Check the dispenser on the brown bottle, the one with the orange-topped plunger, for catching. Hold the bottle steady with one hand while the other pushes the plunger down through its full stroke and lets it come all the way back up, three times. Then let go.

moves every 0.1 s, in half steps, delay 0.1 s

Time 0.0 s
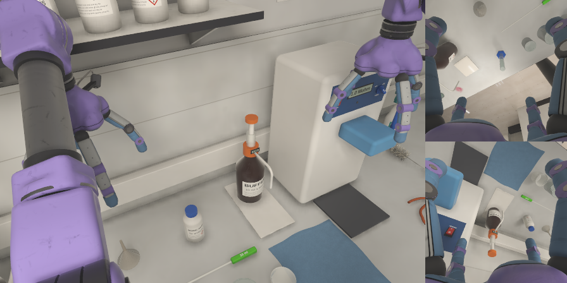C536 R592591397500600500401500488195t500390679i609500679m500609679r391500679 L431591356500600500580500559196t500610679i610500679m500390679r390500679

hold
R493504497498502504500 L499502505500502504500
R484508489497506511500 L496502512502508511500
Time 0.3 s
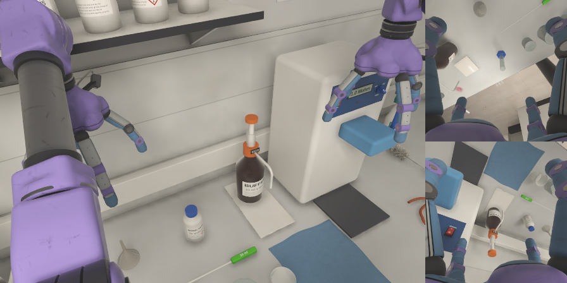C536 R592591397500600500401500488195t500390679i609500679m500609679r391500679 L431591356499600500581500559196t500610679i610500679m500390679r390500679

R473516481495510519500 L491504524502514520500
R461520477494512525500 L486506534504518526500
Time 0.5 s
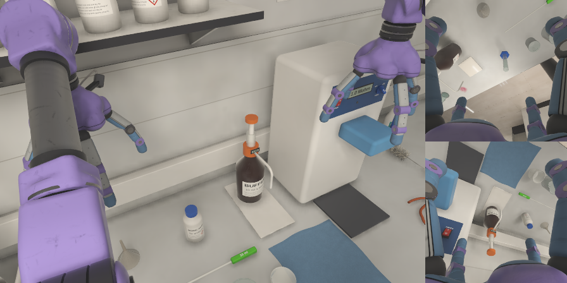C536 R589592395495600499401495491195t500390679i609500679m500609679r391500679 L430591358495600501583504556196t500610679i610500679m500390679r390500679

R453524479491514528500 L482508544506520529500
R449526481491512531500 L479506550507522531500
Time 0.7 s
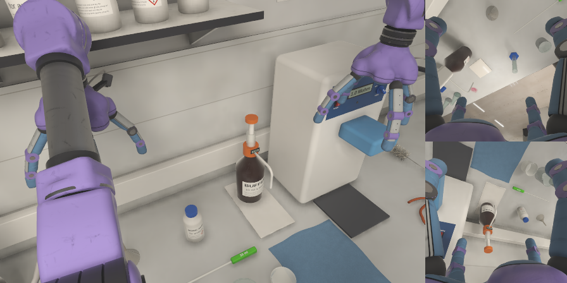C536 R585594393486599497401486496195t500390679i609500679m500609679r391500679 L428592362485599503586511550196t500610679i610500679m500390679r390500679

R449526484491510531500 L478502553510522532500
R447526490491510531500 L477500556514520531500
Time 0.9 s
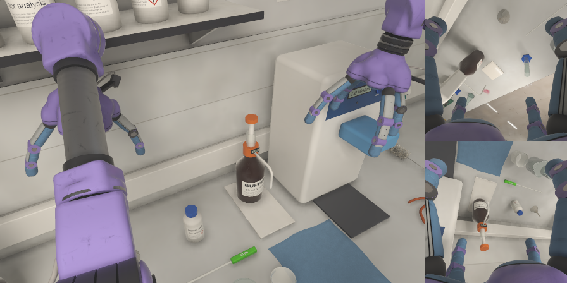C536 R579597391475597494403475501195t500390679i609500679m500609679r391500679 L426593367474596508588520544196t500610679i610500679m500390679r390500679

R444528496492510533500 L472500559516520530500
R444528501492510533500 L471500561516520527500
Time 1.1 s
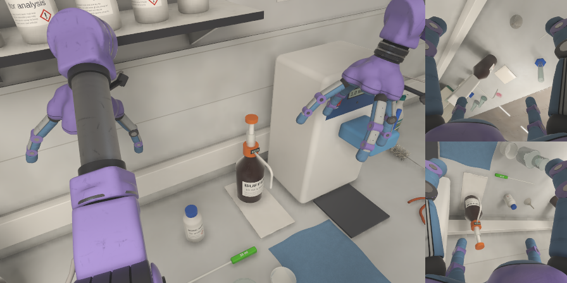C536 R573600390464593492407464506195t500390679i609500679m500609679r391500679 L423593373465592515588527539196t500610679i610500679m500390679r390500679

R448528506492508533500 L475496559519520528500
R446528511492508533500 L472496559521520527500
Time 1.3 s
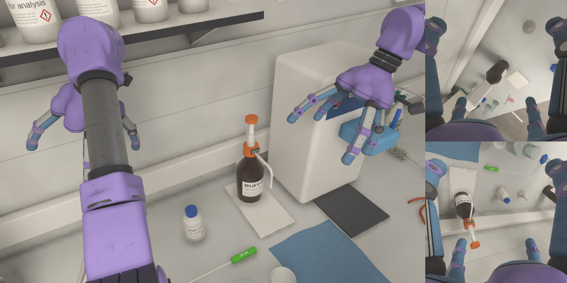C536 R566603390453588491412454510195t500390679i609500679m500609679r391500679 L420592379457588523588534534196t500610679i610500679m500390679r390500679

R446530516493510535500 L470498560523518526500
R449528516493510535500 L475496559524518525500
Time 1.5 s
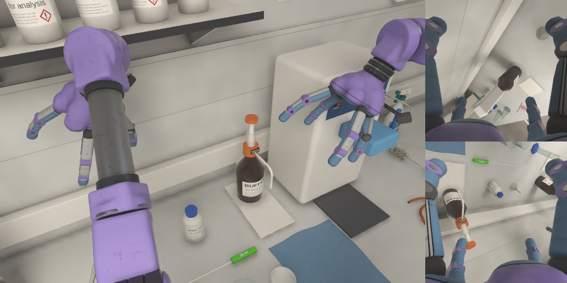C536 R560605391443582490418445514195t500390679i609500679m500609679r391500679 L416592386451581532587540530196t500610679i610500679m500390679r390500679

R450528518494510534500 L477494556524518525500
R449528524493510532500 L476494554524518525500
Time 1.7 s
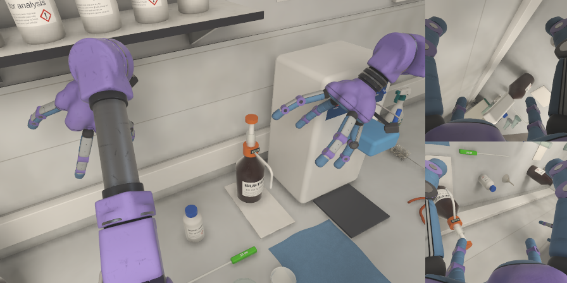C536 R555608393433574490426435519195t500390679i609500679m500609679r391500679 L414591392447574542585545528196t500610679i610500679m500390679r390500679

R451528523493512532500 L475496552524518525500
R456528524496512533500 L480496552527518526500
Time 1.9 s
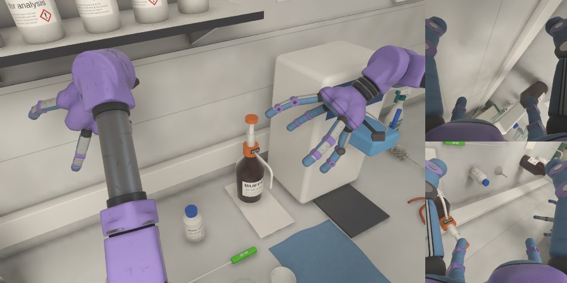C536 R549611395425565490434428523195t500390679i609500679m500609679r391500679 L411590398444565551582550527196t500610679i610500679m500390679r390500679

R457528526496514533500 L483496550527518526500
R457528526496514533500 L484496547526516524500
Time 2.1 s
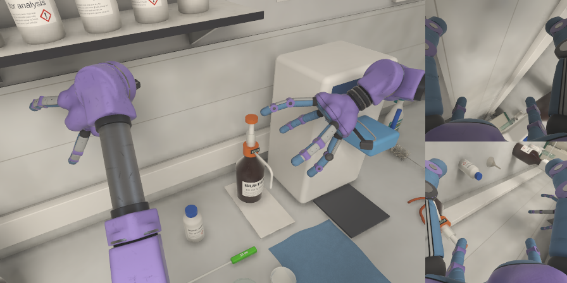C536 R544613398417556493444421527195t500390679i609500679m500609679r391500679 L409589404442554561579555527196t500610679i610500679m500390679r390500679

R459528525497516530500 L484494544526516524500
R463528524497516530500 L488496542527516526500
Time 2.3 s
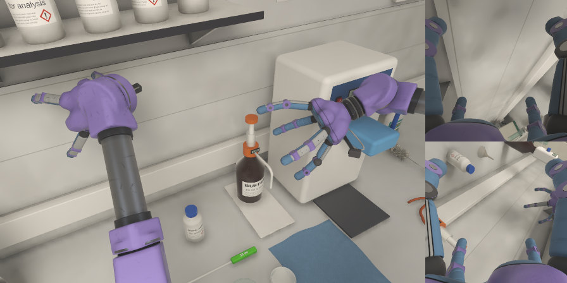C536 R539616400411546496455416531195t500390679i609500679m500609679r391500679 L407588409441544568576559527196t500610679i610500679m500390679r390500679

R468526524497518530500 L491496540527516526500
R469526526497520530500t500501500i499500500m500499500r501500500 L495498538527516526500
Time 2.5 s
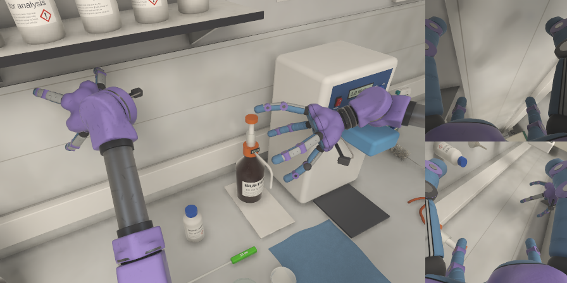C536 R535618403407536501466413535195t500390679i609500679m500609679r391500679 L406587414442532575572563529196t500610679i610500679m500390679r390500679

R472526524498520527500t500503501i496500501m500496501r504500501 L498496536527514526500
R477528523497522525500t500509503i487500504m500487504r513500504 L499500533526514524500
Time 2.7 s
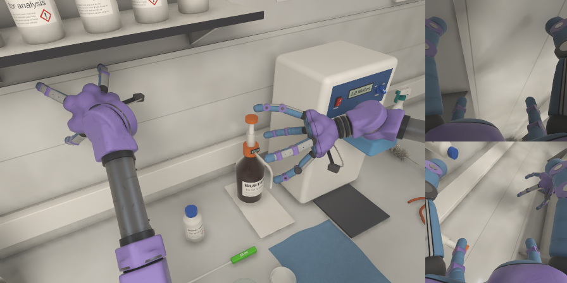C536 R532620405404526507478410538195t500391679i609500679m500609679r391500679 L406586418444519580568567531196t500610679i610500679m500390679r390500679

R479522520497522525500t500502501i497500501m500497501r503500501 L504500530526512524500
R482520517497520523500t500510503i485500504m500485504r515500504 L507500524523510523500
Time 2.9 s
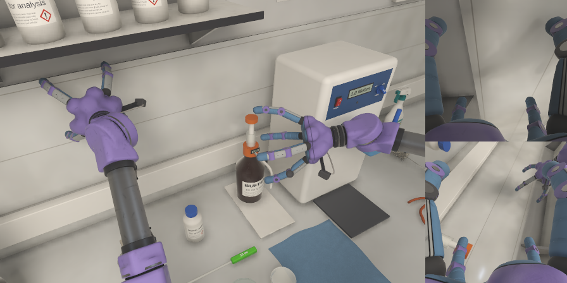C536 R530623408403518514490409541187t500396681i602500681m500602681r398500681 L406585422446507584563569534196t500610679i610500679m500390679r390500679

R486518515497522518500t500500498i502500498m500502498r498500498 L511502522522510522500
R490520518496526516500m500502497 L514500520523512523500
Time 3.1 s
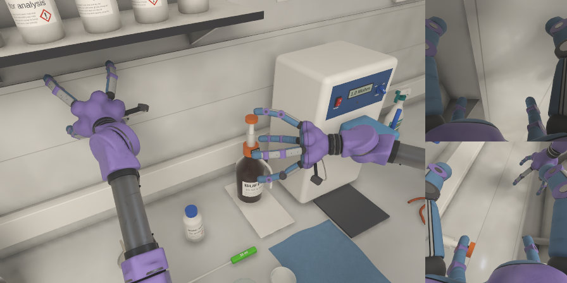C536 R528625410403510521500409542179t500399682i598500682m500598682r402500682 L407584424449495586558572538196t500610679i610500679m500390679r390500679

R491522517495528515500t500498497i505500496m500505496r495500496 L521502520523512526500
R496524516493530511500t500503499i501500498m500500498r499500498 L527502519524512528500
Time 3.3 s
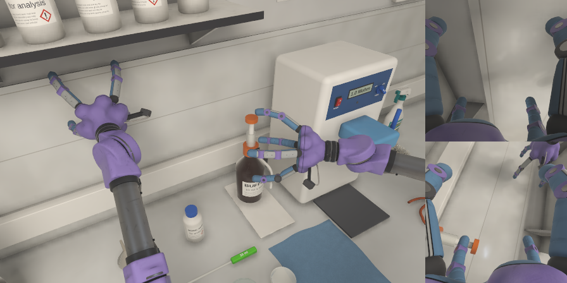C536 R527626412405505530509410543184t500397680i601500680m500601680r399500680 L409584426454484587554573542196t500610679i610500679m500390679r390500679

R500522516493532509500t500506500i498500499m500497500r502500499 L534504514522512529500
R502520515494530506500i496500500m500496500r504500500 L539504511518514526500
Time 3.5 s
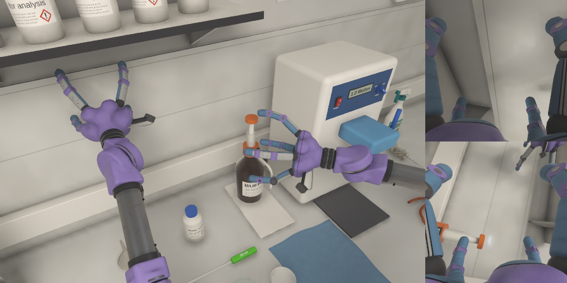C536 R527629414409502541518412544181t500400679i601500679m500600679r399500679 L413584428459472587548575546196t500610679i610500679m500390679r390500679

R505516513493528504500t500505501i493500502m500493502r507500502 L546504510515516526500
R508514516491528501500t500498500i499500500m500499500r501500500 L552506509514518527500
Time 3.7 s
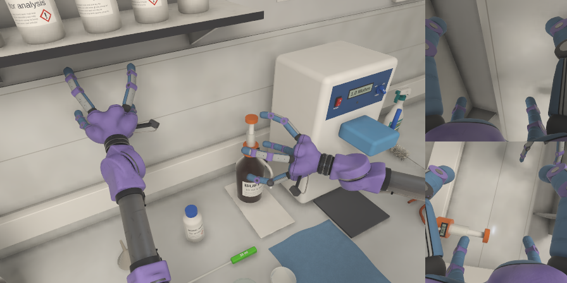C536 R527631416414501550524413543175t500403679i598500679m500598679r402500679 L418584429467464587543576548196t500610679i610500679m500390679r390500679

R508516516490530499500t500501500i496500500m500496500r504500500 L560506506512522528500
R509520515487530498500t500502499i498500499m500498499r502500499 L569504506509526527500
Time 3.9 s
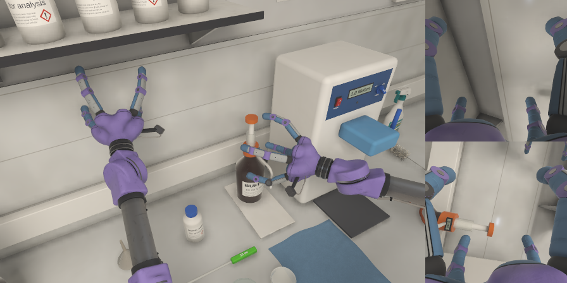C536 R528632418419502559529415543173t500403680i596500680m500596680r404500680 L424584430476457587539578549196t500610679i610500679m500390679r390500679

R511520514485528498500i497500499m500497499r503500499 L573502505506528526500
R513518513483526499500t500503499i497500499m500497499r503500499 L575504504504528526500
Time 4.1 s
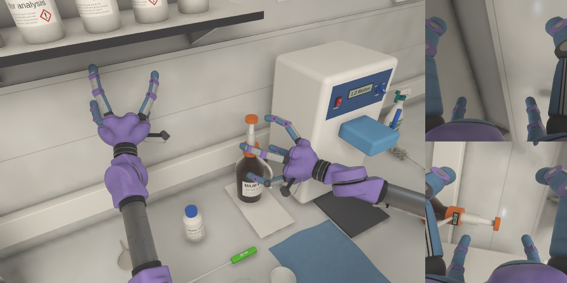C536 R530635420426506567533417544168t500405679i594500679m500593679r406500679 L432584430489452587536580548196t500610679i610500679m500390679r390500679

R512518512480524498500t500503500i496500500m500496500r504500500 L575504504501530525500
R510518513480524498500t500503500i495500500m500495500r505500500 L576502503498532524500
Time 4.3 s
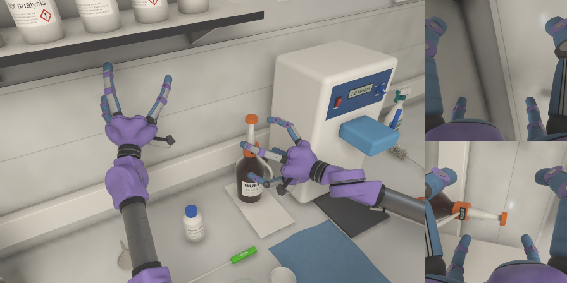C536 R531637422432511573537419546165t500407679i592500679m500591679r408500679 L440585431502451587533582546196t500610679i610500679m500390679r390500679

R511518514479522496500t500504500i495500500m500494500r506500500 L578502502496532524500
R511518514477522497500i495500500m500495500r505500500 L580502501494530525500
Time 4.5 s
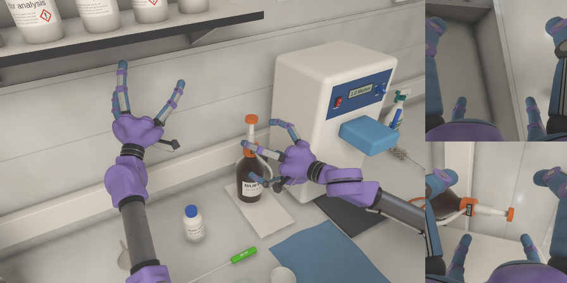C536 R532639423439517577540423549160t500409679i589500679m500589679r411500679 L449585431516452586531586542196t500610679i610500679m500390679r390500679

R513518513477520497500t500505500i495500500m500495500r505500500 L580502501493530523500
R510518513478520494500t500503500i495500500m500496500r505500500 L581500498490530522500
